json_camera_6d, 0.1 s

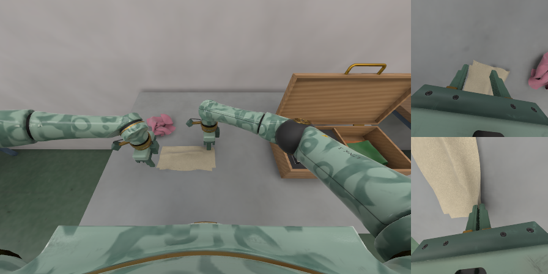R 16 48 662, 1 71 70, -1 -70 71, 3. L -222 91 585, 0 58 82, 1 -82 58, 50. Base. Head 0 54. Camera 591, 0 -58 -81
{"right": {"position": [0.016, 0.048, 0.662], "rotation": [-1.000, 0.010, -0.002, -0.008, -0.702, 0.712], "gripper": 0.003}, "left": {"position": [-0.222, 0.091, 0.585], "rotation": [-1.000, -0.002, 0.006, 0.005, -0.817, 0.577], "gripper": 0.050}, "base": [0.000, 0.000, 0.000], "head": [0.001, 0.950]}

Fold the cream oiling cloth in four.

{"right": {"position": [0.016, 0.048, 0.662], "rotation": [-1.000, 0.010, -0.002, -0.008, -0.702, 0.712], "gripper": 0.006}, "left": {"position": [-0.223, 0.092, 0.583], "rotation": [-1.000, -0.003, 0.006, 0.006, -0.815, 0.579], "gripper": 0.050}, "base": [0.000, 0.000, 0.000], "head": [0.000, 0.950]}
